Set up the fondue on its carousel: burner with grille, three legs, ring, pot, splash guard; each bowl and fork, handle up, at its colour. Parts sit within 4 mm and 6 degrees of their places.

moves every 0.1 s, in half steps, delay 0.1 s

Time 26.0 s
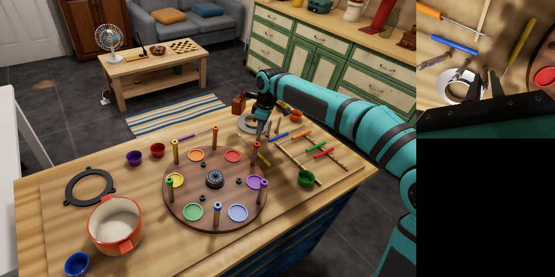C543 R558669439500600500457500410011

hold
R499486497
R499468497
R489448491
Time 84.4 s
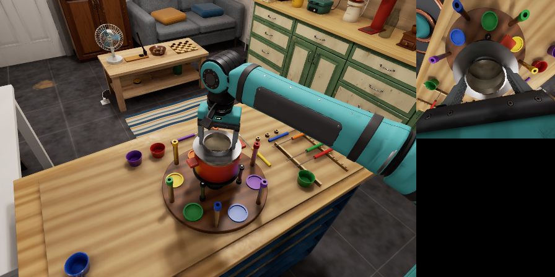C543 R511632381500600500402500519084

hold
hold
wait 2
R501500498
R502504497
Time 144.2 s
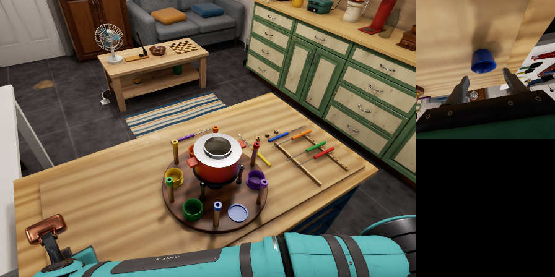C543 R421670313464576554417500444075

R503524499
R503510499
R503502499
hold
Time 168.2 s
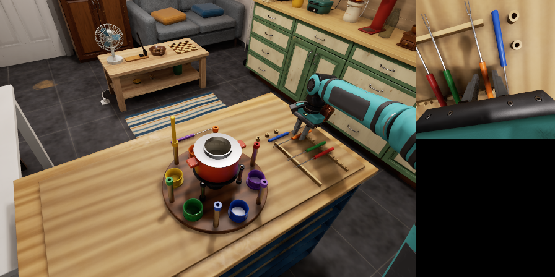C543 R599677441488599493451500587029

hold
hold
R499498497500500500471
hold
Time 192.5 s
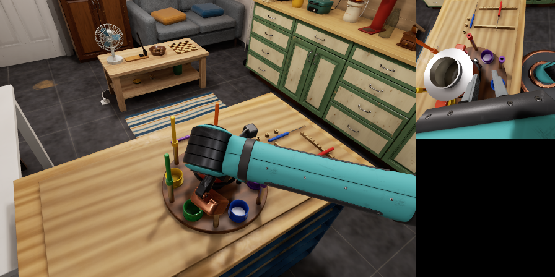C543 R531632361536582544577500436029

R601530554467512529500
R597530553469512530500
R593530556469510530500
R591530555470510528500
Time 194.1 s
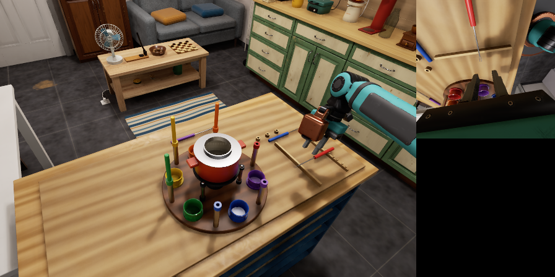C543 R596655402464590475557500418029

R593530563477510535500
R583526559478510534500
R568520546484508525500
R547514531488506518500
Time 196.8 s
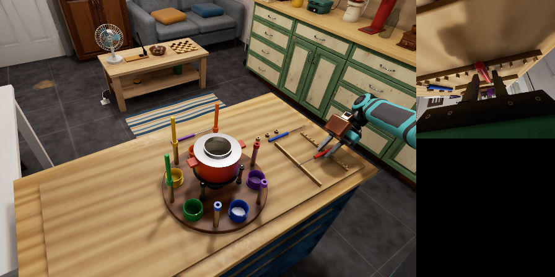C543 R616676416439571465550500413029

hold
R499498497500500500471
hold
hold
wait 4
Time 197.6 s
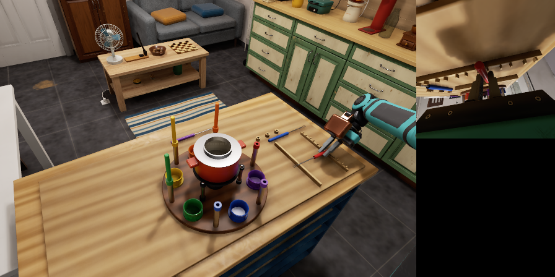C543 R616676416439571465550500413012

hold
R498484499
R497462498501498498500
R487440494505494492500
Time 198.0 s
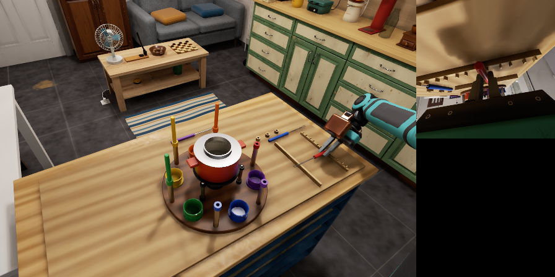C543 R616674416439571465550500413012

R473428487511486483500
R457430482518480476500
R449438479520474473500
R447444479523472472500
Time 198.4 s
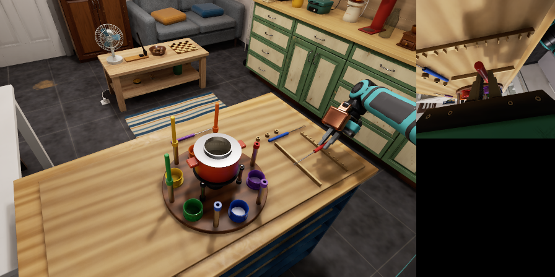C543 R610663414452581466559500419012

R447446479524472470500
R445446481527472473500
R444446480529474474500
R444444483528472475500
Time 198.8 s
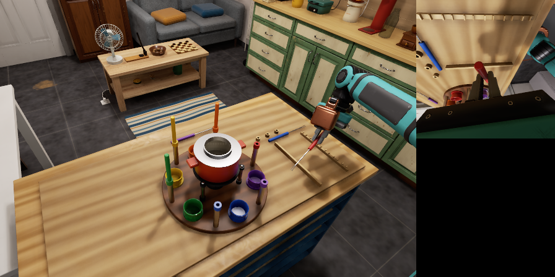C543 R600654411473592473572500430012

R444444483530474476500
R443444485531472477500
R443444485533472479500
R442442483533472479500
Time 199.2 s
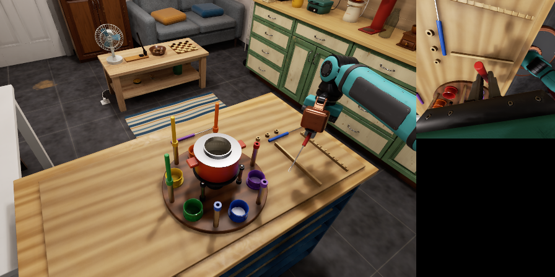C543 R590644409491599488583500444012

R442444486534474481500
R442442486535474482500
R442442486536472485500
R439440487536472485500
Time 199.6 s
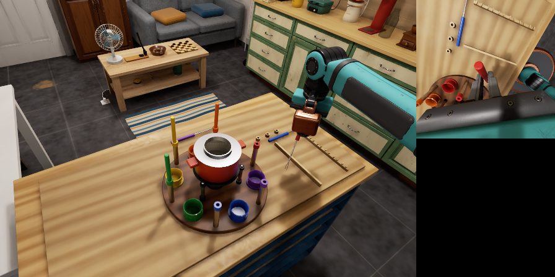C543 R580634407503600508591500458012

R439440487536472488500
R437440487536472488500
R438440486537472491500
R437440487539472492500
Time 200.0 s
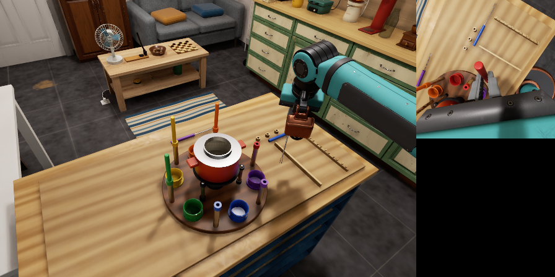C543 R569624405508595531597500474012

R437438487539472495500
R437436487539472495500
R435438486540472497500
R435440486539472499500
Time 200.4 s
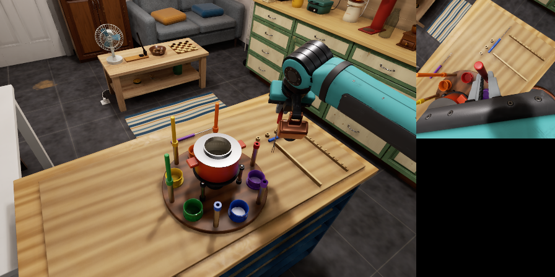C543 R557613403505585553600500491012

R436444485538472501500
R446464488532476502500
R462498492523484501500
R482518495513492502500
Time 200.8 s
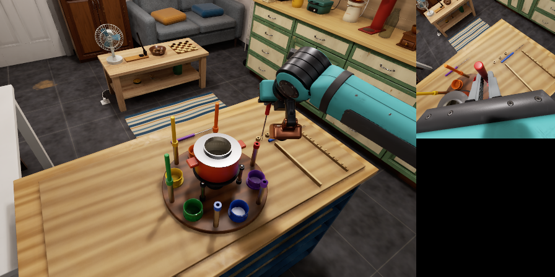C543 R547607401496572569600500506012

R492518497
R499506497
hold
hold
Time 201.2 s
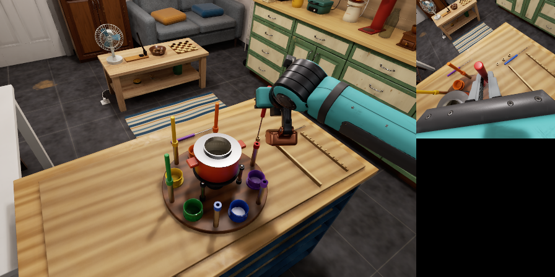C543 R546610401495571571600500507012

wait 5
R503498499
hold
hold
hold
hold
R503502499500498500500
R503506499
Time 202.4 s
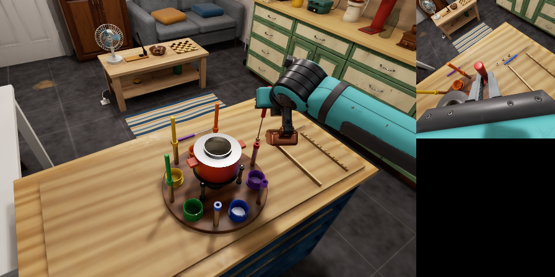C543 R546610401495571571600500507012

R501510498
R501510498
R501512498
R502512497
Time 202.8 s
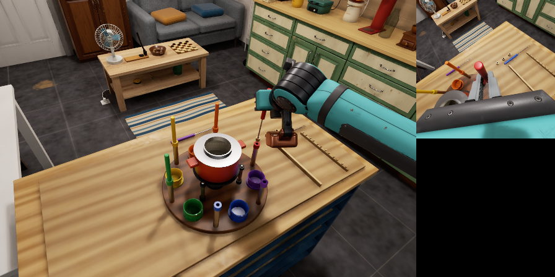C543 R546612402494571570600500508012

R502510497
hold
hold
hold
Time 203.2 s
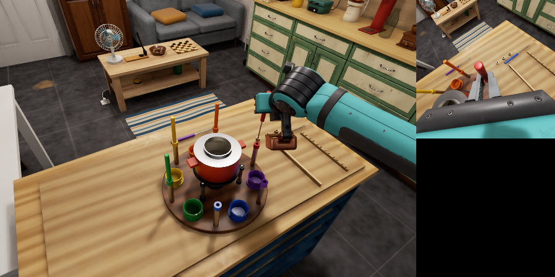C543 R547614401494571570600500508012

R501522498
R501546498
R501570498
R501578498
R501582498
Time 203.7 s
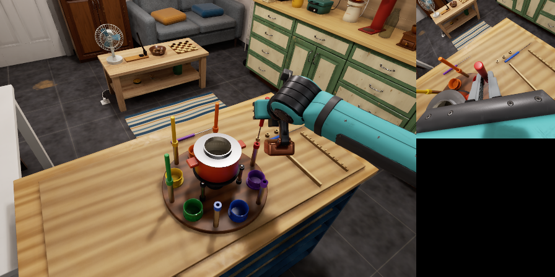C543 R546622401494571571600500508012

R501582498
R501566498
R502548497
R502524497
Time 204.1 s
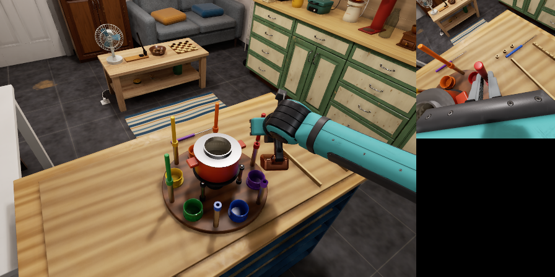C543 R546636402494571571600500508012

hold
R501500498
hold
hold
R501498498500500500517
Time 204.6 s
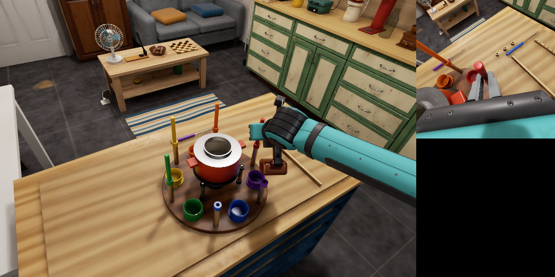C543 R546638401494571570600500508012

hold
hold
hold
hold
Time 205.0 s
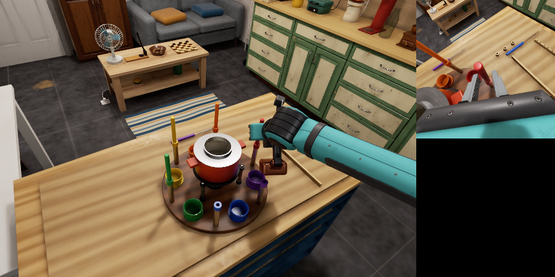C543 R546638401494571570600500508029

hold
hold
hold
hold
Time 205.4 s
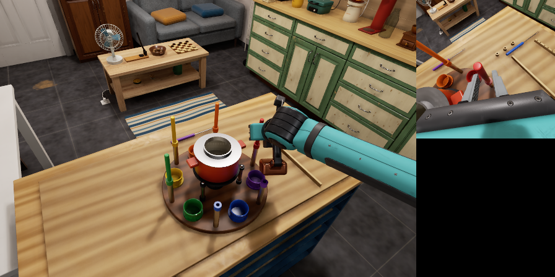C543 R546638401494571570600500508029

hold
hold
hold
hold
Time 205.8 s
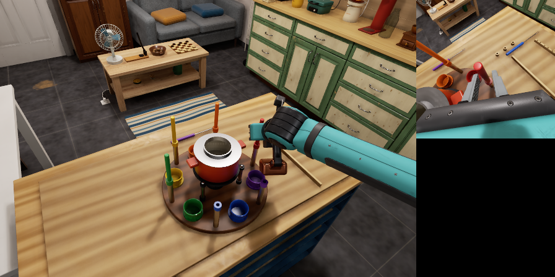C543 R546638401494571570600500508029

hold
R503480485
R506460468500502500500
R518442457498506499500
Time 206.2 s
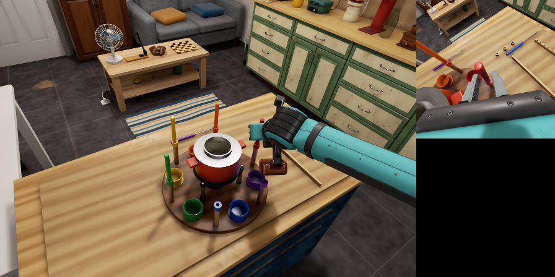C543 R546637400494571570600500508029

R537438462496512499500
R564456489490522501500
R591478518486532500500
R605500544480540501500
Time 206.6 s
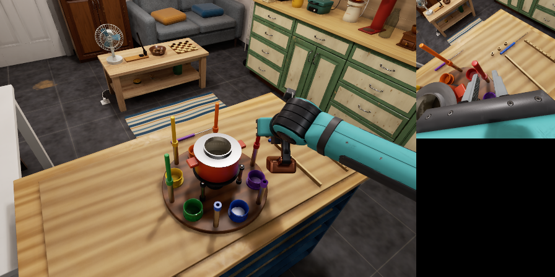C543 R554628395500573568600501499029

R608508554480544501500
R606512557479544503500
R603512558481544504500
R595518559482546505500
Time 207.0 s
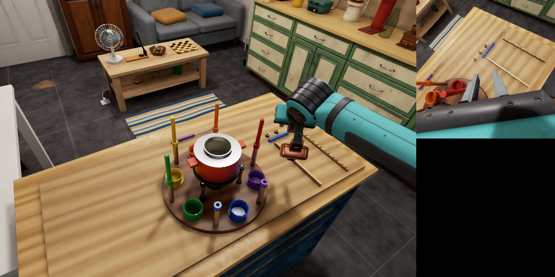C543 R572629404515581556597500474029

R586522563484546506500
R571530567483546508500
R553536573483546508500
R524554580486546507500
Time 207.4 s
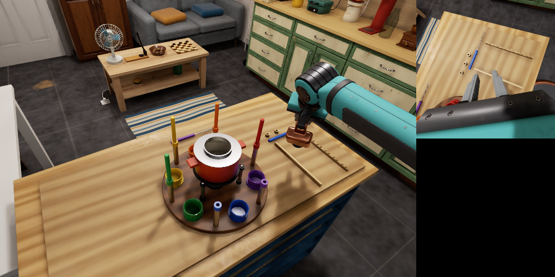C543 R587634416524588542586501449029

R498570584488544507500
R474588583493544507500
R464598577494542506497
R462600566497540505500
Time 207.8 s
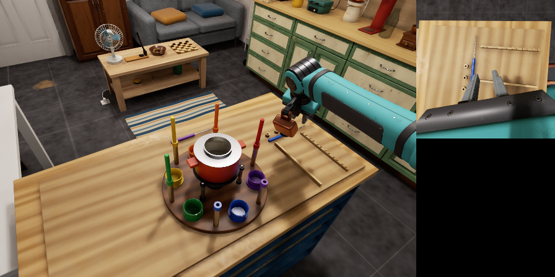C543 R586647431529591528569500427029

R463598557497534505500
R468580541499526504500
R477558528499518502500
R487528513500510500500
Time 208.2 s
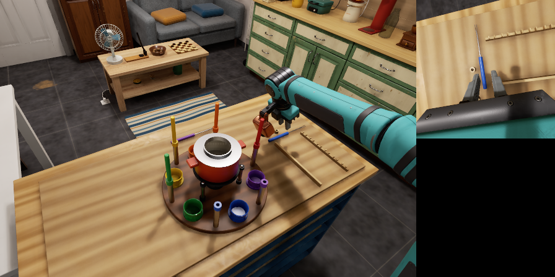C543 R580663441532593520552500415026

R494510506
R497500501
hold
hold
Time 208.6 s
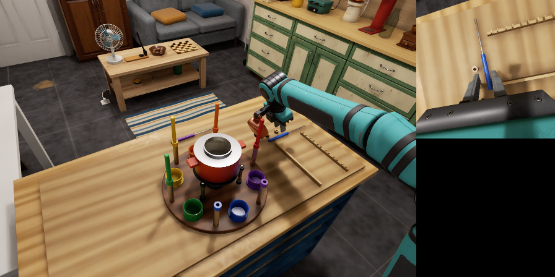C543 R579666442533593519550500413026

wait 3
R499518497
R499538497
R501558498
R501560498
